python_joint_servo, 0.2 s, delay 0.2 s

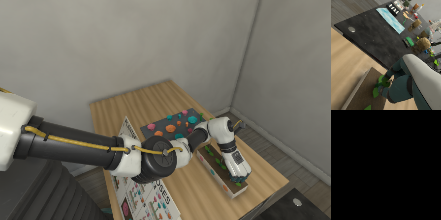R joints 10 48 44 16 -87 120, 188 -729 83, -3 -1 -100, -84 -54 3, 3, tips 16 33 124, 16 58 126, 7 44 68, -10 42 60, -22 40 55. Torso joints 449. Base. Camera -135 -491 697, 77 6 -63, 4 -100 -5
arm.servo_j([0.177, 0.838, 0.767, 0.279, -1.526, 2.095])
arm.gripper.move(0.003)
arm.move_thumb(0.016, 0.033, 0.124)
arm.move_index(0.016, 0.058, 0.126)
arm.move_middle(0.007, 0.044, 0.068)
arm.move_ring(-0.010, 0.042, 0.060)
arm.move_little(-0.022, 0.040, 0.055)
torso.move(0.449)
base.move(0.000, 0.000, 0.000)

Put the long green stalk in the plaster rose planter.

arm.gripper.move(0.021)
arm.move_thumb(0.016, 0.023, 0.124)
arm.move_index(0.015, 0.072, 0.125)
arm.move_middle(0.007, 0.044, 0.071)
arm.move_ring(-0.010, 0.040, 0.065)
arm.move_little(-0.022, 0.040, 0.058)
